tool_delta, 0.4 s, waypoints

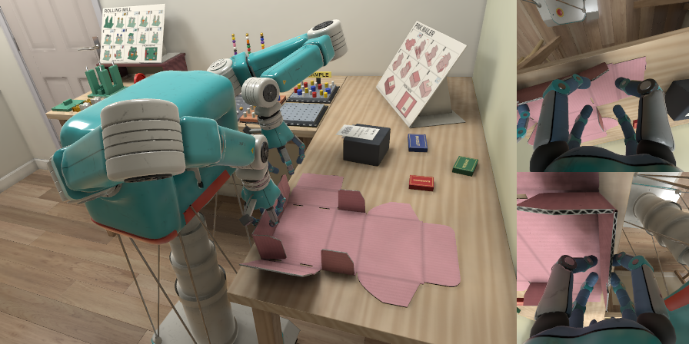R -41 550 689, 9 97 24, -44 -18 88, 25, tips 0 -20 123, 20 0 123, 0 19 123, -19 0 123. L 19 508 848, 23 97 2, -20 2 98, 51, tips 0 32 123, 32 0 123, 0 -32 123, -32 0 123. Base. Camera 609, -6 52 85, 99 11 0

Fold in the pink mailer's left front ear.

R494495500500500500487t500506500i494500500m500493500r509500500 L493513501497497503501t500500500i501500500m500499500r500500500 B500500500
